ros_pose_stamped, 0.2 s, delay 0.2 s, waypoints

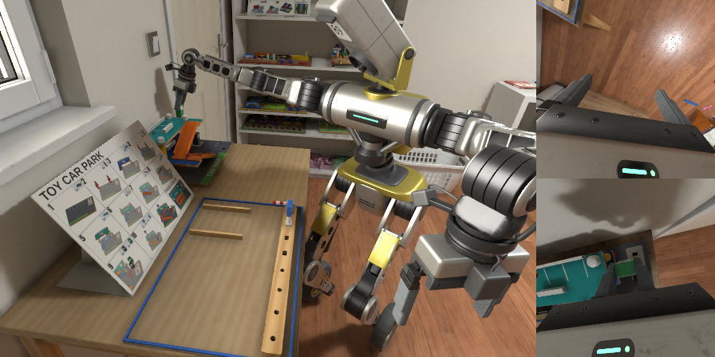R 196 -784 186, 24 -24 -94, -83 -56 -7, 31. L 531 348 240, 0 0 -100, -75 66 0, 110. Base. Camera 901 355 613, -64 -57 -51, -67 74 2
right_pose: {position: {x: 0.1962, y: -0.7838, z: 0.1861}, orientation: {x: 0.868, y: -0.466, z: 0.164, w: 0.051}}
right_gripper: {position: 0.0308}
left_pose: {position: {x: 0.5311, y: 0.3476, z: 0.2404}, orientation: {x: 0.414, y: -0.910, z: 0.003, w: 0.000}}
left_gripper: {position: 0.1100}
base: {forward: 0.0000, left: 0.0000, turn_left: 0.000}

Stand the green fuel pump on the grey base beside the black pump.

right_pose: {position: {x: 0.1893, y: -0.7982, z: 0.0947}, orientation: {x: 0.873, y: -0.457, z: 0.152, w: 0.078}}
right_gripper: {position: 0.0000}
left_pose: {position: {x: 0.5307, y: 0.3474, z: 0.2404}, orientation: {x: 0.409, y: -0.913, z: 0.000, w: 0.000}}
